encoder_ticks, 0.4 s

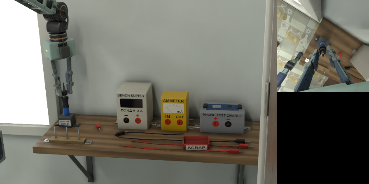R joints -11 57 -18 63 16 61 122, 672 17 142, 1 -1 -100, 78 -63 2, 28. Torso joints 413. Base. Camera -754 -712 664, 90 28 -33, 29 -96 -4
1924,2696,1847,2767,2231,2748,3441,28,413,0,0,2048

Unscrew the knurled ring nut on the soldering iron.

1931,2691,1861,2767,2217,2748,3379,12,413,0,0,2048
